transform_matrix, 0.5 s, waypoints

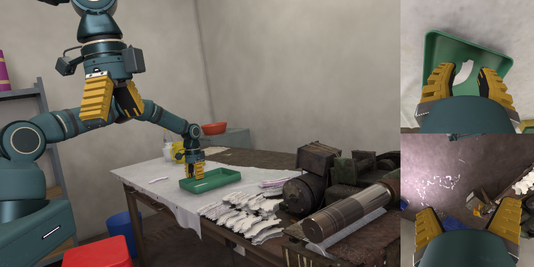R 499 -58 1107, 0 0 -100, 0 100 0, 87. L 362 757 779, -5 -6 -100, -79 61 0, 42. Camera 745 -502 1132, -25 96 -13, 96 23 -16
right matrix: -1.000 0.000 0.001 0.499 0.000 1.000 0.000 -0.058 -0.001 0.000 -1.000 1.107; gripper: 0.087
left matrix: -0.613 -0.789 -0.051 0.362 -0.787 0.615 -0.059 0.757 0.078 0.004 -0.997 0.779; gripper: 0.042

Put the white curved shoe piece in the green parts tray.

left matrix: -0.614 -0.789 -0.012 0.339 -0.789 0.615 -0.007 0.718 0.013 0.005 -1.000 0.863; gripper: 0.087
